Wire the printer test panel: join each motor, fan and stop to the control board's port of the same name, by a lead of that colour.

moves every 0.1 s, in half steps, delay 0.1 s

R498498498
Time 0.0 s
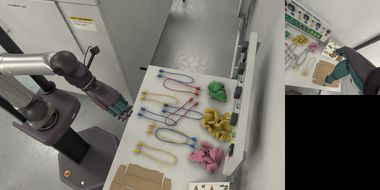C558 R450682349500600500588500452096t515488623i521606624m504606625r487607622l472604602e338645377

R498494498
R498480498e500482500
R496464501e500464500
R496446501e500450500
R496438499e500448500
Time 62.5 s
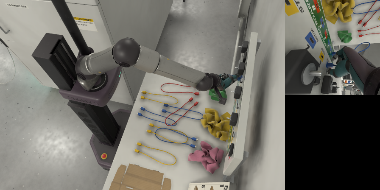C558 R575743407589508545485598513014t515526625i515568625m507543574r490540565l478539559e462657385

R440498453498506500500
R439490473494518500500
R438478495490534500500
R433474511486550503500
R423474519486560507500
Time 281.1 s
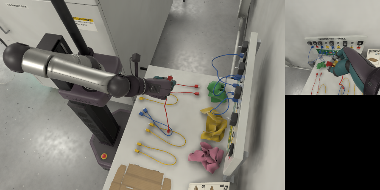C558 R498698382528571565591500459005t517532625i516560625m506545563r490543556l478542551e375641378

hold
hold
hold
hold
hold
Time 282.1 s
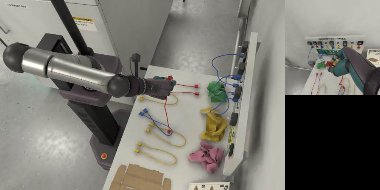C558 R498698382528571565591500459005t517532625i516560625m506545563r490543556l478542551e375641378

hold
hold
hold
hold
hold
hold
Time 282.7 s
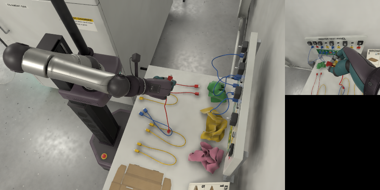C558 R498698382528571565591500459005t517532625i516560625m506545563r490543556l478542551e375641378

hold
hold
hold
hold
hold
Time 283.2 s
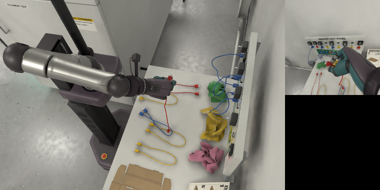C558 R498698382528571565591500459005t517532625i516560625m506545563r490543556l478542551e375641378

hold
hold
hold
hold
hold
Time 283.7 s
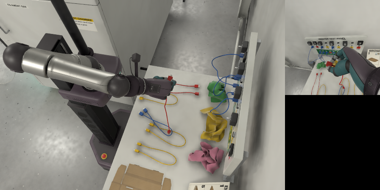C558 R498698382528571565591500459005t517532625i516560625m506545563r490543556l478542551e375641378

hold
hold
hold
hold
hold
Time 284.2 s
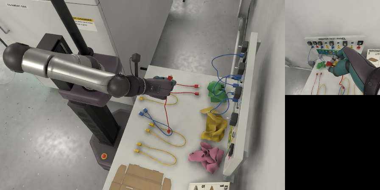C558 R498698382528571565591500459005t517532625i516560625m506545563r490543556l478542551e375641378

hold
hold
hold
hold
hold
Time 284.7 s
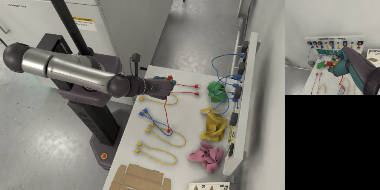C558 R498698382528571565591500459005t516532625i516560625m506545563r490543556l478542551e375641378

hold
hold
hold
hold
hold
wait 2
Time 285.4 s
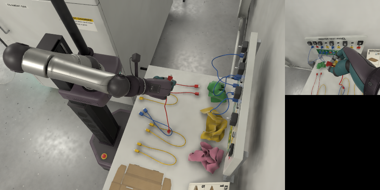C558 R498698382528571565591500459005t516532625i516560625m506545563r490543556l478542551e375641378

hold
hold
hold
hold
hold
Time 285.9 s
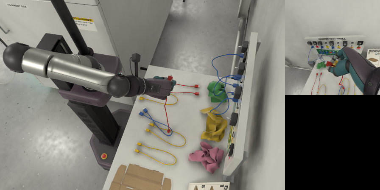C558 R498698382528571565591500459005t516532625i516560625m506545563r490543556l478542551e375641378

hold
hold
hold
hold
hold
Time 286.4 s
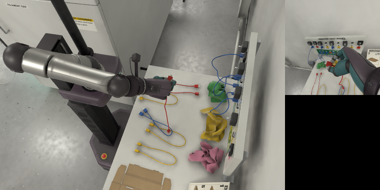C558 R498698382528571565591500459005t516532625i516560625m506545563r490543556l478542551e375641378

hold
hold
hold
hold
hold
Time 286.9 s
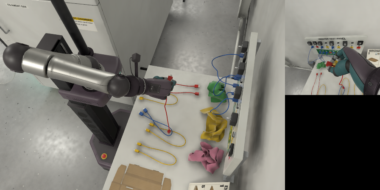C558 R498698382528571565591500459005t516532625i516560625m506545563r490543556l478542551e375641378

hold
hold
hold
Rt501512496i501490497
hold
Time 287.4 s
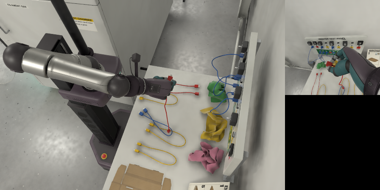C558 R498698382528571565591500459005t516532625i516560625m506545563r490543556l478542551e375641378

hold
hold
hold
hold
hold
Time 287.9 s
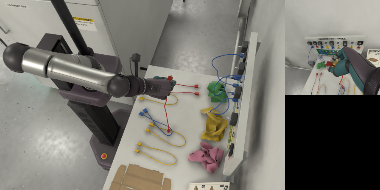C558 R498698382528571565591500459005t517533624i515561625m506545563r490543556l478542551e375641378

hold
hold
Rt501510497
hold
hold
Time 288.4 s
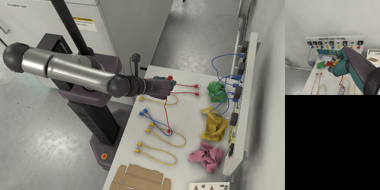C558 R498698382528571565591500459005t517533624i515561625m506545563r490543556l478542551e375641378

hold
hold
hold
hold
hold
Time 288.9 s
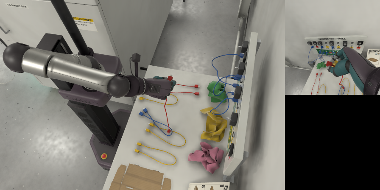C558 R498698382528571565591500459005t517533624i515561625m506545563r490543556l478542551e375641378

hold
hold
hold
hold
hold
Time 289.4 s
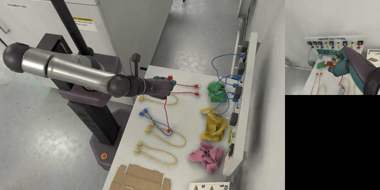C558 R498698382528571565591500459005t517533624i515561625m506545563r490543556l478542551e375641378

hold
hold
R495484520506500498500t500509497
R492472542510500496500t499508498i501491498
R487470561514500493500t499507498i501492498e464522490
